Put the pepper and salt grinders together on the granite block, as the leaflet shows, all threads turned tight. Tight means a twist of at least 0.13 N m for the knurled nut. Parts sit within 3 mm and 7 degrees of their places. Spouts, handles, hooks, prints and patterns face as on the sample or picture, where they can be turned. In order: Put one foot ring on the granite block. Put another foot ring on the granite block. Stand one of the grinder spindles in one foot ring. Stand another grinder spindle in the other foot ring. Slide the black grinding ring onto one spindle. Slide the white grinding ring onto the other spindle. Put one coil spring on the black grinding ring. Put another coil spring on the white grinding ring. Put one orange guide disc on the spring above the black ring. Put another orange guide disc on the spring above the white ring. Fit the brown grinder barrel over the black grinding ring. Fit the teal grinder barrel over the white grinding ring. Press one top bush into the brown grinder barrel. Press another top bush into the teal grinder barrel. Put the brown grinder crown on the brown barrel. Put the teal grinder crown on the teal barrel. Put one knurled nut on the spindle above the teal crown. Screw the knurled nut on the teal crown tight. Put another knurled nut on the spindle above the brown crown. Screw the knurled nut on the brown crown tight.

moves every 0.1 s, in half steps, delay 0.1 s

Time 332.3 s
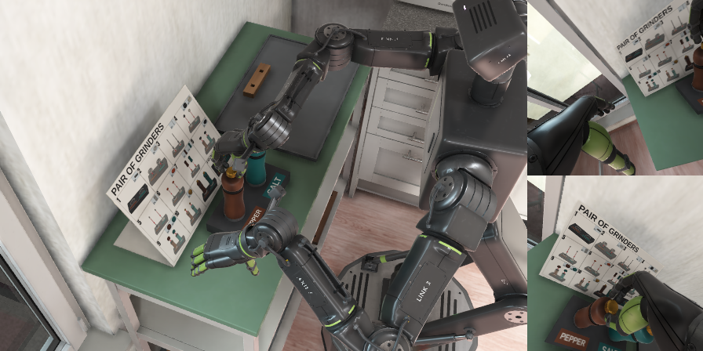C552 R477772468499600502411499546028t515526624i524570625m506569625r490542556l478542551e539721521 L478767400501600500597499476096t515512623i521394624m504394625r487393622l472396602e550756351

R504500502500406498500m500501500r500499504l501498505
R504496500498404500500i500501500m500501500r500499507l500499504
R502498502498406500500l501498504e516514555 Le498500500
R502498504500412500500r500500504l501498503e511508538
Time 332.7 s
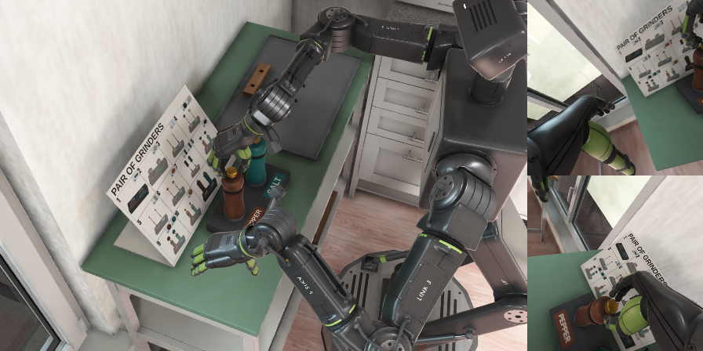C552 R477772469499600502403499475032t515524624i524570625m506570625r490540562l478540555e542722539 L478767400501600500597499476096t515512623i521394624m504394625r487393622l472396602e551756351

R500498502498418498500l501499504
R500498502498420498500r500500502l500500502
R502500502500420500500l500500501
R502498502500418500500l500500501
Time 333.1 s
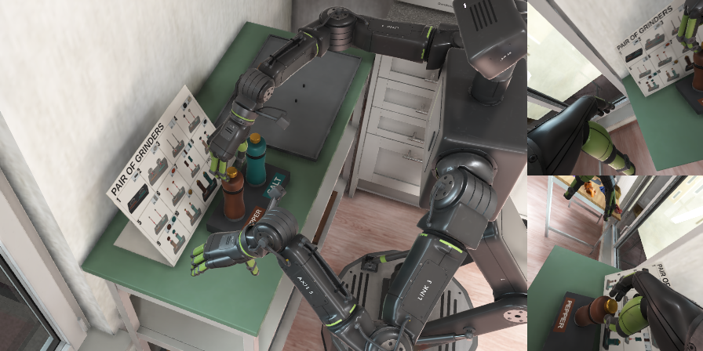C552 R476772469499600501436500423032t515523624i524571625m506570625r490540565l479539559e543726544 L478767400501600500597499476096t515512623i521394624m504394625r487393622l472396602e551755350

R502500502500416500500e484516447
R504502500498420500500
R504500500498436500500
R504500502500458500500e490490444
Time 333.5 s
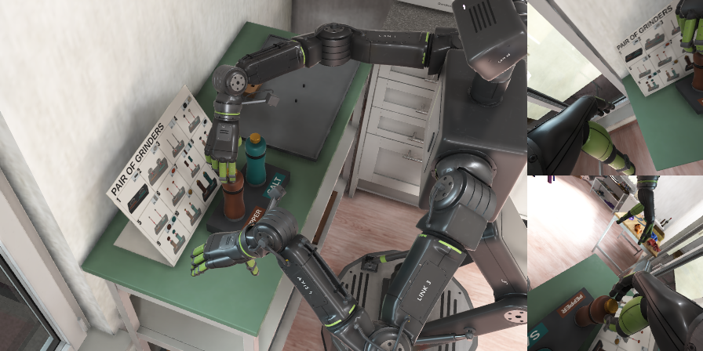C552 R476773469499600500489500401032t515523624i524571625m506570625r490540566l479539560e541730534 L478767400501600500597499476096t515512623i521394624m504394625r487393622l472396602e551756350

R504500502500480502500
hold
hold
hold
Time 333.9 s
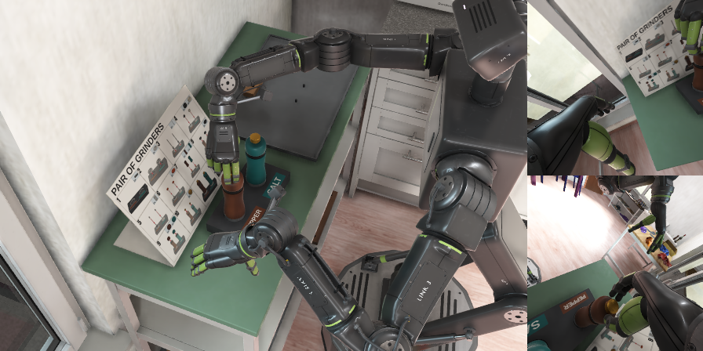C552 R476773469498600500503500400032t515523624i524571625m506570625r490540566l479539560e539729528 L478767400501600500597499476096t515512623i521394624m504394625r487393622l472396602e551756350

R502496502502502500500t500504500i500495500m500495500
R504496504502506500500e498490502
R504498504500506500500t500504500i500495500m500495500e500492506
R504498504500510500500t500504500i500496500m500497500e500494510
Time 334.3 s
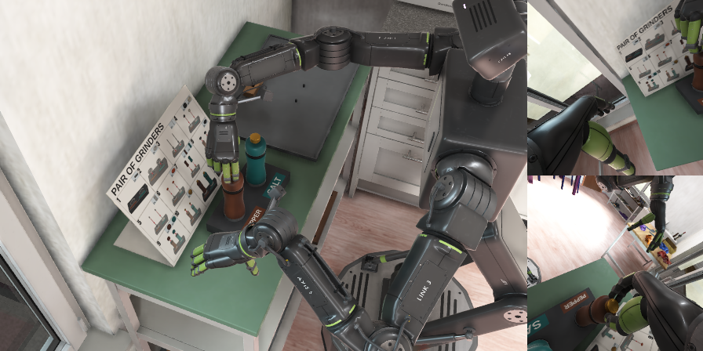C552 R476773469498600501501501400024t515527624i524566625m506566625r490540566l479539560e539728528 L478767400501600500597499476096t515512623i521394624m504394625r487393622l472396602e551756350

R504498502500528500500i499498499m500498499
R504496502500548502500t501508498i499497499m500496498r500500498l500501498
R502496504500564502500t502513496i499495498m499494497r500500497l501500497
R502498502500574502500l501500497
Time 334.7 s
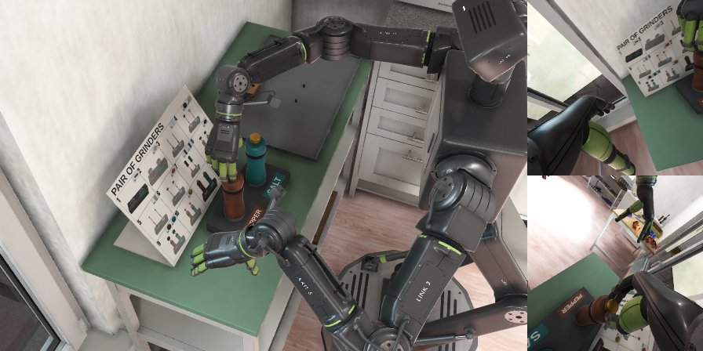C552 R476773469498600502474501403020t515529624i524565625m507565625r490541564l479539558e541727536 L478767400501600500597499476096t515512623i521394624m504394625r487393622l472396602e550756350

R504498500498578500500t502512497i499493499m500493498r500500497l501501497
R504496500498576500500r500500497l500500498
R504496500500574500500l500500498
R504498500500578500500r499500497l500500498e496496488
